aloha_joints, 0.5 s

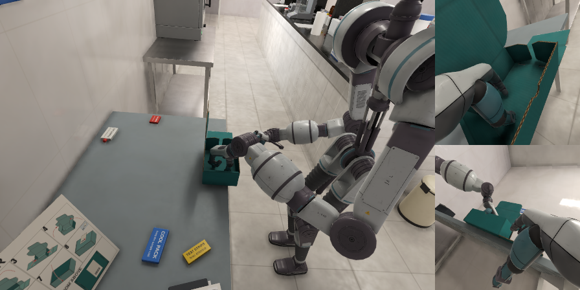R joints -19 5 14 93 132 -62 -124, 384 -209 748, 73 55 -40, 33 23 91, 85, tips 21 -14 152, 21 129 153, 9 54 92. L joints 26 29 -44 111 25 -65 14, 542 19 803, 0 0 -100, -80 60 0, 28, tips 21 -24 153, 22 -91 154, 9 -54 93. Torso joints 559. Base. Camera 605 800 1575, -4 -78 -63, -100 -1 8
[0.455, 0.513, -0.769, 1.945, 0.439, -1.137, 0.236, 0.24, 0.021, -0.024, 0.153, 0.022, -0.091, 0.154, 0.009, -0.054, 0.093, -0.329, 0.090, 0.253, 1.625, 2.309, -1.083, -2.171, 0.71, 0.021, -0.014, 0.152, 0.021, 0.129, 0.153, 0.009, 0.054, 0.092, 0.559, 0.000, 0.000, 0.000]

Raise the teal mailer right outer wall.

[0.451, 0.514, -0.771, 1.939, 0.435, -1.130, 0.233, 0.24, 0.022, -0.025, 0.153, 0.022, -0.092, 0.155, 0.009, -0.054, 0.093, -0.153, 0.103, 0.229, 1.390, 2.297, -1.121, -2.232, 0.71, 0.021, -0.014, 0.152, 0.021, 0.130, 0.153, 0.009, 0.054, 0.093, 0.558, 0.000, 0.000, 0.000]
